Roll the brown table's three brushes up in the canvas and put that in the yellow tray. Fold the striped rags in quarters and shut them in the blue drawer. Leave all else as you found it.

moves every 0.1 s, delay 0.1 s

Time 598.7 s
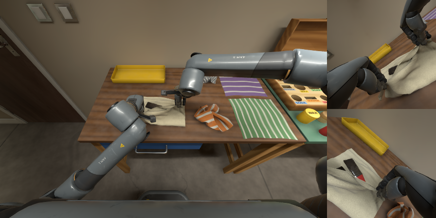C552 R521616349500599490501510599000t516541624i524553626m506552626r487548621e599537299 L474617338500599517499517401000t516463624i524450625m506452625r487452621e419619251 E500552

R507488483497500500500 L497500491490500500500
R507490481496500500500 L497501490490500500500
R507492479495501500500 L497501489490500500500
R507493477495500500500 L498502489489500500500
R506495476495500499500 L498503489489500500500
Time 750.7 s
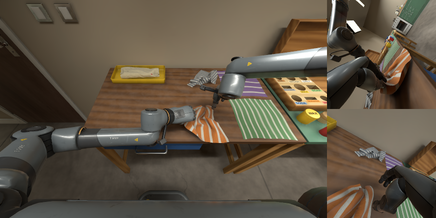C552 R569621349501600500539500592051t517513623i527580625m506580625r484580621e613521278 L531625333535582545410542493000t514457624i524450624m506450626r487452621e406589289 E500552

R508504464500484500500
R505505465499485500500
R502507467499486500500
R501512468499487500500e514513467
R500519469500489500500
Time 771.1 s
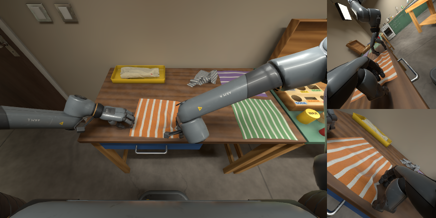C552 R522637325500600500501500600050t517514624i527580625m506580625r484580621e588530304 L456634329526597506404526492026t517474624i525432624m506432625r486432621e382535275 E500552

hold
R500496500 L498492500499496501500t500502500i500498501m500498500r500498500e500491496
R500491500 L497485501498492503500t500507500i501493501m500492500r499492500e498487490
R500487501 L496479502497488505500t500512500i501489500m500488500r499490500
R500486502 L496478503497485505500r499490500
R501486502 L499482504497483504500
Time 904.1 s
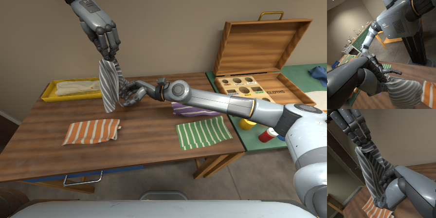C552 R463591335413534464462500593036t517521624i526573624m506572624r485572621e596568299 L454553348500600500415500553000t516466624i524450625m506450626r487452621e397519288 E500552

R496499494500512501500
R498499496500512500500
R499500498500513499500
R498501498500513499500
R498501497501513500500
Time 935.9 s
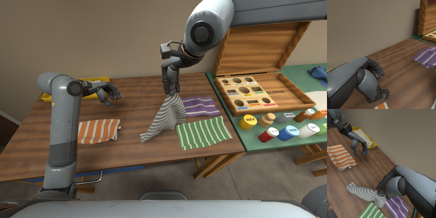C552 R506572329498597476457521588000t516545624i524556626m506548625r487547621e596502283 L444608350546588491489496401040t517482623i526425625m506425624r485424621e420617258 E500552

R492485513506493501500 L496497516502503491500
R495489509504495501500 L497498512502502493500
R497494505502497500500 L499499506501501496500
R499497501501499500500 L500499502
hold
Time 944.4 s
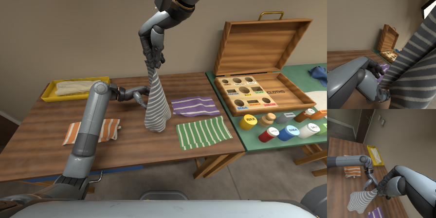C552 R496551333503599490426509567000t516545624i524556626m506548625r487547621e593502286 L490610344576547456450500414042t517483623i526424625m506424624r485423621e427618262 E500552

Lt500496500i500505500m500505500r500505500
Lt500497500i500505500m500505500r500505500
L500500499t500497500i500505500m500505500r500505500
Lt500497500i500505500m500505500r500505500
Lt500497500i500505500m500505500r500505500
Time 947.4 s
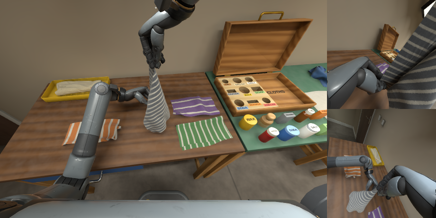C552 R496551333503599490426509567000t516545624i524556626m506548625r487547621e593502286 L490610344576547456450500414000t515462624i524449625m506451625r487453621e427618261 E500552

hold
hold
hold
hold
L499499501
R499500500501500501500 L496497504501501501500
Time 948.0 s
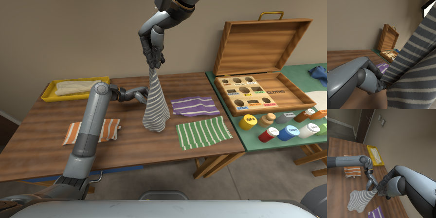C552 R496551333503599490426509567000t516545624i524556626m506548625r487547621e593502286 L490610344576547456450500414000t515462624i524449625m506451625r487453621e427618261 E500552

R498500500502501501500 L493494508502502503500
R497500499502502502500 L489491512503504504500
R496500499502502502500e500495496 L486489515503505504500
R496500500502503502500 L486487517503505505500
R495501499503503502500 L486486517504505505500
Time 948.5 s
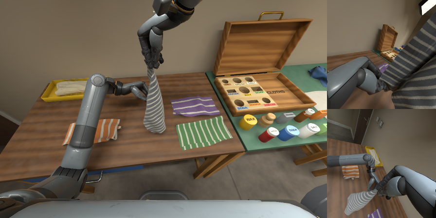C552 R495551333500600493428505569000t516545624i524556626m506548625r487547621e593500284 L485606350571553453444500417000t515462624i524449625m506451625r487453621e423613272 E500552

R495501499503502502500 L486486516504505505500
R495501499503502502500 L487486515503505505500
R495501500503503503500 L488486515504505505500
R495501499503503503500 L488486515504505505500
R494501499503502502500 L488486515504505505500
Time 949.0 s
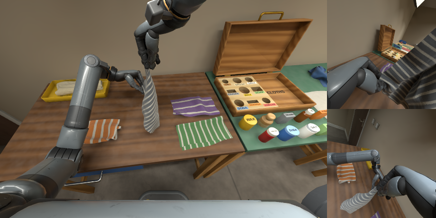C552 R491552333495600500432497573000t516545624i524556626m506548625r487547621e593499283 L476598360559564451436500423000t515462624i524449625m506451625r487453621e420603284 E500552

R494502499503502502500 L488486515504505505500
R493503499503503502500 L489485515505505505500
R493503499503504502500 L490483514506506505500
R493503499503504502500 L490482515507506506500
R493505499504503502500 L490482515507506506500
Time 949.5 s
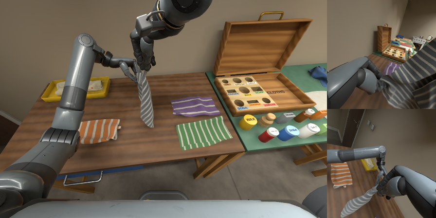C552 R488553333492600505436491576000t516545624i524556626m506548625r487547621e590496283 L470591367549572451429501430000t515461624i524449625m506451625r487453621e419592295 E500552

R492506499504503501500 L490482515507506506500
R491507499504503501500 L490481514507506506500
R491507499504504502500 L490482513506506506500
R491507499503504502500e487490497 L491484511506505506500
R491508499503504502500 L492486509507505505500
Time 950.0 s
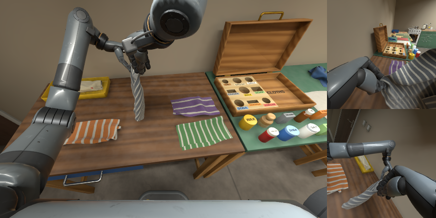C552 R483557333490599513442483579000t516545624i524556626m506548625r487547621e584492282 L464581375535583456421500439000t515461624i524449625m506451625r487453621e420578304 E500552

R491509499504503502500 L493488508507506505500
R491510498504503502500 L493491506507506505500e494481505
R491510499504504502500 L493492504508506505500e492485502
R490511499505503503500 L492493503508507504500
R489513498505503503500 L493493502508507504500
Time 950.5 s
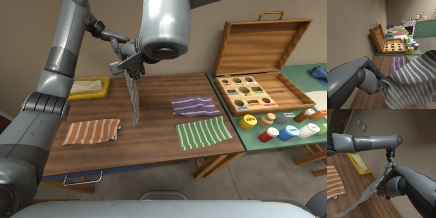C552 R478562333487597520448476582000t516545624i524556626m506548625r487547621e576488282 L460576379522591465414501448000t515461624i524450625m506451625r487453621e418570306 E500552

R490514499505503503500 L494494502508507504500
R490515499504504502500e477496503 L494494502508507504500
R490517499504504502500e476498505 L494495502507506503500
R489518499505503503500e476501508 L494495501508506503500
R488518498505503503500 L495496500508507504500e492493498
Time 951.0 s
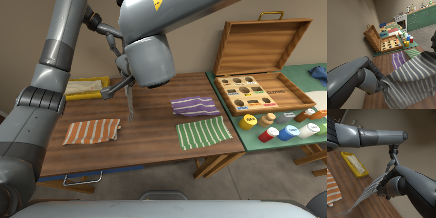C552 R472571333484594530454466582000t516545624i524556626m506548625r487547621e563487285 L456573381512596477409501460000t515461624i524450625m506451625r487453621e417567307 E500552

R489518498504503503500 L495497500507507504500e490492497
R491515499503503502500 L496498500506505503500e492495497
R494511499503502502500 L498499500504503502500
L499500499502502501500
R500502500
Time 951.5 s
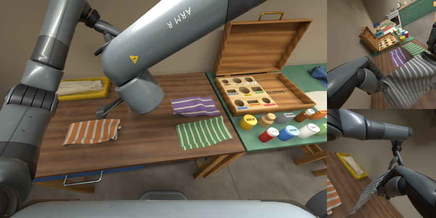C552 R468579332482591537460459582000t516545624i524556626m506548625r487547621e555489289 L454572381504599486405500469000t514461624i524450625m506451625r487453621e414565306 E500552

hold
L501499500
hold
hold
hold
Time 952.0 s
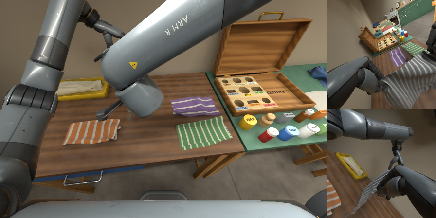C552 R467579333482591537460459582000t516545624i524556626m506548625r487547621e555490289 L453572381504599487405500469000t514461624i524450625m506451625r487453621e414565306 E500552

hold
hold
hold
hold
hold
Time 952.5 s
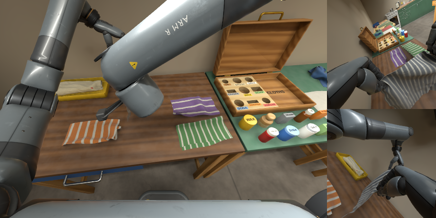C552 R467579333482591537460459582000t516545624i524556626m506548625r487547621e555490289 L453572381504599487405500469000t514461624i524450625m506451625r487453621e414565306 E500552

hold
hold
hold
hold
hold
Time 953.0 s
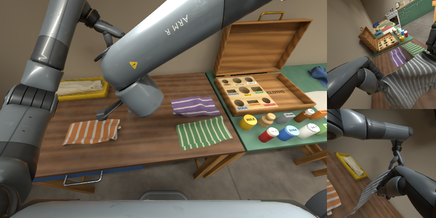C552 R467579333482591537460459582000t516545624i524556626m506548625r487547621e555490289 L453572381504599487405500469000t514461624i524450625m506451625r487453621e414565306 E500552

hold
L500501500
R500502500 L500504501
R500505500500501500500 L500509502
R501508500 L501513503501501500500
R502510500500501500500 L502516503502502500500
R504510501500502500500 L502516503
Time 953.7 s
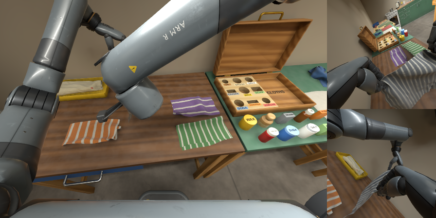C552 R468581333482591537461459582000t516545624i524556626m506548625r487547621e553491291 L454577382504599488405500470000t514461624i524450625m506451625r487453621e414567305 E500552

R504510501 L503516503501501501500
R504510501500501500500 L504514503501501501500
R505510501500501500500 L504513503501501500500
R505509501500501500500 L505511503
R506508502499501500500 L506510502501500499500
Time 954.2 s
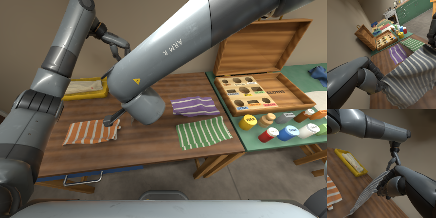C552 R470587333483591537463459583000t516545624i524556626m506548625r487547621e552494293 L456585384503599489404500472000t514461624i524450625m506451625r487453621e416570305 E500552

R508508502 L508509502501500499500
R510508503 L509508502501500499500
R511509503500501499500 L511507502
R511509503499501499500 L512508502500500499500
R511510503 L511510503501500498500
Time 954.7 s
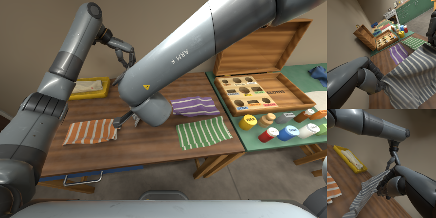C552 R475592335485592536464461584000t516545624i524556626m506548625r487547621e554495295 L461590385505599490404502472000t514461624i524450625m506451625r487453621e418572305 E500552

R512511503 L511512503501500498500
R513513503500501500500e503504503 L512513503501500498500
R514514504 L513514503
R514515504499501500500 L514515504500500498500
R514516504 L515516504500500498500
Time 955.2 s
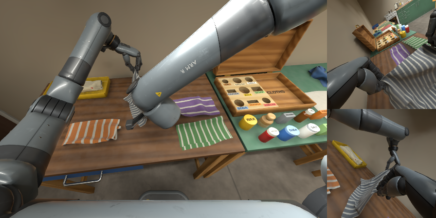C552 R482598337485592536464461585000t516545624i524556626m506548625r487547621e557499298 L467596387508599492404506472000t514462624i524450625m506451625r487453621e422575306 E500552

R514516504 L514516504501500498500
R513515504500501499500 L513515503501500498500
R513515503 L513515503501500498500
R512515503 L512514503501500498500
R512514504 L512514503501500498500
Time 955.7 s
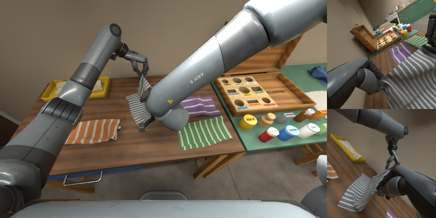C552 R489607339486593535465462586000t516545624i524556626m506548625r487547621e560504301 L475605389512599492404510472000t514462624i524450625m506451625r487453621e426579306 E500552

R512513503499501500500 L511514503501500498500
R512513503 L512514503
R511513503500501500500 L511513503500500498500
R508510503 L508510503
R506507502 L505507502501500499500
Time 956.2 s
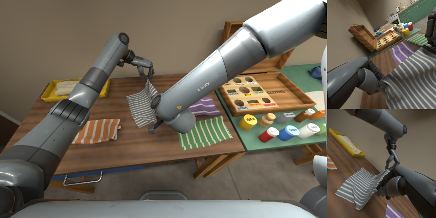C552 R496615340487593535466463587000t516545624i524556626m506548625r487547621e563508304 L481613391516599493405513473000t514462624i524450625m506451625r487453621e430580306 E500552

hold
R500501499 L501500499
hold
L500500500
hold
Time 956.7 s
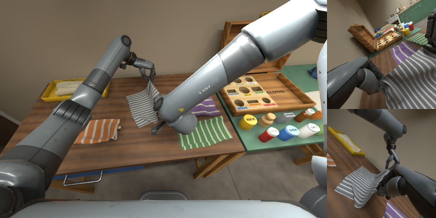C552 R497616341487593535466463587000t516545624i524556626m506548625r487547621e563509304 L482614392516599494405514473000t514462624i524450625m506451625r487453621e430581306 E500552

hold
hold
R499500499500497500500 L497500499500500499500
R497500499500494499500 L493500498500499498500
R496500499500491497500 L490500498501498498500
R494500499500489497500 L488499498501498498500
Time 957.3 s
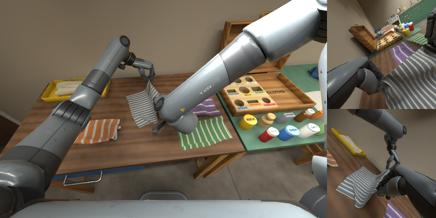C552 R496616341486593534461463584000t516545624i524556626m506548625r487547621e563508304 L480614391518598494405516472000t514462624i524450625m506451625r487453621e428582305 E500552

R494500499500488497500 L487500497501499497500
R494502498500488497500 L488500497501499497500
R494502498500488497500e518509502 L488501497501498497500
R494502498500488497500e530519504 L488500497501498497500
R495501499501488497500e527518503 L489501497500499497500
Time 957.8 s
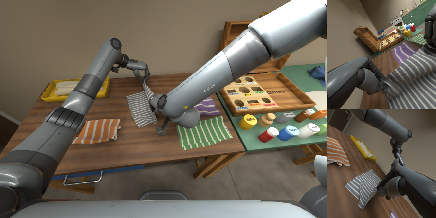C552 R492617340484594530441466573000t516545624i524556626m506548625r487547621e570511304 L474614390523597497407521469000t514462624i524450625m506451625r487453621e423586301 E500552

R495502499501488497500e517513502 L489501497501499497500
R493503498501488497500e510509502 L488502496501499497500
R492503497501489496500e506508502 L488503496501500497500
R493504497501489496500e503506502 L488504496501500497500
R494505497501488497500e501505502 L489504496501500497500
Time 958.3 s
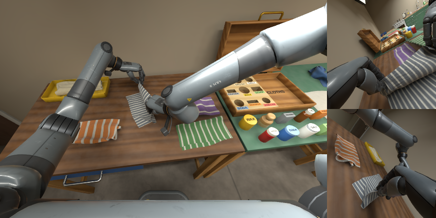C552 R489618339484594529424470557000t516545624i524556626m506548625r487547621e576516305 L468615388529596499409527468000t514462624i524450625m506451625r487453621e419589297 E500552

R494505497501488497500e499504502 L489505495501500497500
R494505497502489496500e497502502 L489505495501500496500
R493505496502489496500e495502502 L490506495501500496500
R493505497502488497500e495503503 L490507496501500496500
R494506498502488497500e496504503 L490507496501500496500
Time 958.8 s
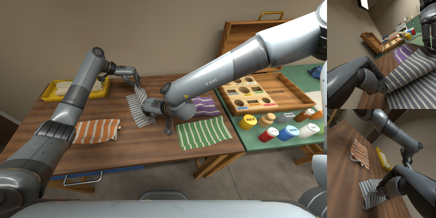C552 R485621337485595528411474538000t515545624i524556626m506548625r487547621e574518306 L462618386535594501411533469000t514462624i524450625m506451625r487453621e416592293 E500552

R495507498503489496500e495504503 L490508496502500496500
R494507497503489496500e493504503 L490509496502500496500
R494507497503488497500 L490510496501500496500
R494508497503488497500 L490510497501500496500
R495508497503489496500 L492510496501500496500
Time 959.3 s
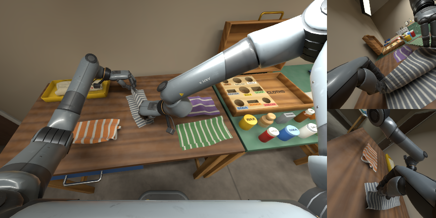C552 R482625336484594530404479516000t515545624i524556626m506548626r487547621e570520308 L457623384542591504414541470000t514462624i524450625m506451625r487453621e415595290 E500552

R496506498503491497500 L494509497501500496500
R497504499502494498500 L496505498
R499502499 L498503499501501499500
R500500499500499500500
L500500500500500500500
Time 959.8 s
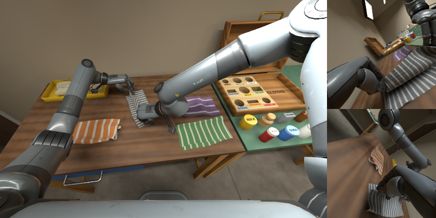C552 R480628335485594531402483503000t515545624i524556626m506548626r487547621e567520309 L454626383546589505416546471000t514462624i524450625m506451625r487453621e414596289 E500552

R500500500
hold
hold
hold
R503495501 L504494502499499502500
R505490503499501500500 L509489506498498504500
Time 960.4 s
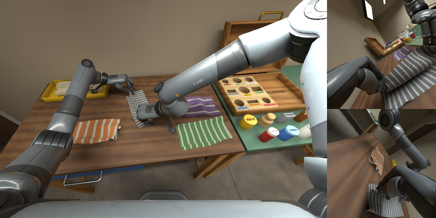C552 R480627335484594531402483503000t515545624i524556626m506548626r487547621e568519308 L455625383545589505415544470000t514462624i524450625m506451625r487453621e415595289 E500552

R509486505498501500500 L513484509498497505500
R512485507497501500500 L516482511498496506500
R513487508497502500500 L518485511498496507500
R514490509498502500500 L518488511497496507500
R515495508498501501500 L519493511497497507500
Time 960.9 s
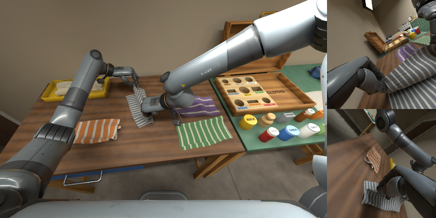C552 R486620339485595528402482507000t515545624i524556626m506548626r487547621e571512305 L463618389534594503413533463000t515462624i524450625m506451625r487453621e417591294 E500552

R516498508497501502500e513502498 L520496510498499507500
R517500509497501503500e512503498 L521497510498500507500
R518499511498501504500e512503497 L521498510497499506500
R518500510498501504500e512503497 L520499510497500506500
R517500509498501503500 L518499509498500506500
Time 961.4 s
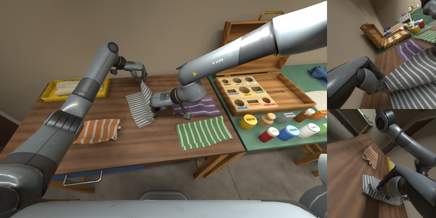C552 R495619344479595524403477509000t515545624i524556626m506548626r487547621e578514303 L473616394522597498410520460000t515461624i524450625m506451625r487453621e425585302 E500552

R517503508498501503500 L517502508498500506500
R516506508498501504500 L516506507498500505500
R516510508498501504500 L516508508498500504500
R515512507499501503500 L514511507499500504500
R512511506499501503500 L510509505499500504500
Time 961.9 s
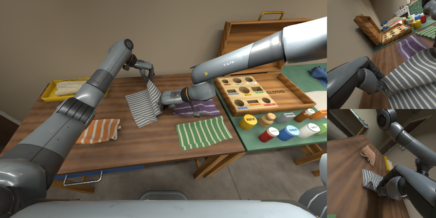C552 R504623348474594522405471512000t515545624i524556626m506548626r487547621e585520302 L482620398513599494409510460000t515461624i524450625m506451625r487453621e435579308 E500552

R507508504 L507507503499500503500
R503503501500501501500 L503503501
hold
R500500500
hold
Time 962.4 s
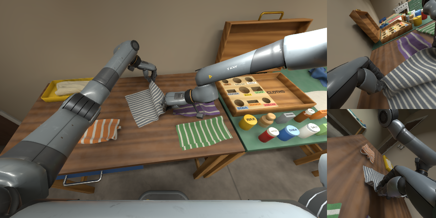C552 R506625349472594522406469513000t516545624i524556626m506548626r487547621e587523303 L483622399511599493409507459000t515461624i524450625m506451625r487453621e438577309 E500552

hold
hold
R498497499501499499500 L496498498501500499500
R496495497501499497500 L492497496502500497500
R493493496502498496500 L487496494502500494500
R490492495502498495500 L483495492502500493500
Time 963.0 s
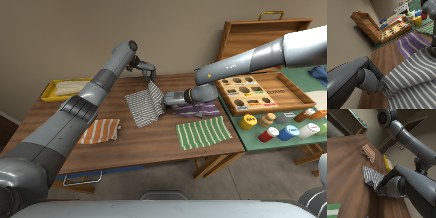C552 R505624348474594522405471512000t516545624i524556626m506548626r487547621e584520303 L481621398514599495409511460000t515461624i524450625m506451625r487453621e433581307 E500552

R488493494502498495500 L482496491503500493500
R488495493503498495500 L482497491503500493500
R487497493503497495500 L483499491503500493500e481511487
R485499492504497494500 L483500491503500493500
R482501490504496493500 L481502491503500493500
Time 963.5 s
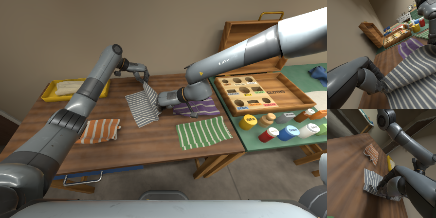C552 R499622345482595526402480506000t515545624i524556626m506548626r487547621e576513303 L472620393527596501411525461000t515461624i524450625m506451625r487453621e422588299 E500552

R479501489504496492500 L480504490502500493500
R478502489505496492500 L480505490502500494500
R479503488505496493500 L481505490503500494500
R482503489504497494500 L483505492503500494500
R484504491504497494500 L485506493502500495500
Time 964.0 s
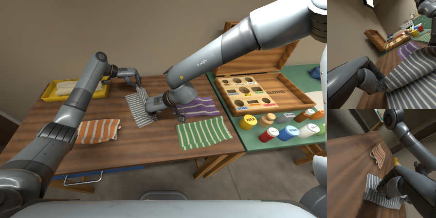C552 R488623340494594533400494498000t515546624i524556626m506549626r487547621e560508304 L462622388538592506415537462000t515462624i524450625m506451625r487453621e416594291 E500552

R486505493504497495500 L487507493502500495500
R487506493503497496500 L488508493502500495500
R488508493503498496500 L489508494502500496500
R489508494504498496500 L490509494501500496500
R490507495503498496500 L491508495501500496500
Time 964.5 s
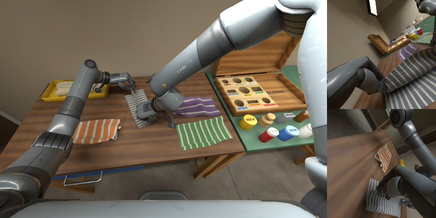C552 R481627336501592539400504493000t515546624i524556626m506549626r487547621e548508304 L455626385546588509419546464000t514462624i524450625m506451625r487453621e414598287 E500552

R491507495503498496500 L492508495501500497500
R492508495502498497500 L492508496501500498500
R492508495502499498500 L492509496501500498500
R493508496502499497500 L493509496501500498500
R494508496502499497500 L494508496501500498500
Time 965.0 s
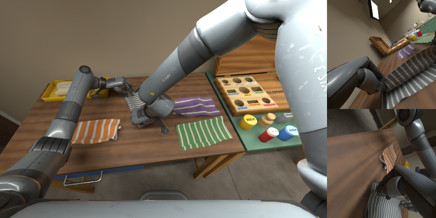C552 R476631334505590543401511490000t515546624i524556626m506549626r487547621e539509303 L451631383550586511421551465000t514462624i524451625m506451625r487453621e413599284 E500552

R495506497 L495506497501500498500
R497504498501500499500 L497504498
R499502499t505528486 L499502500
hold
hold
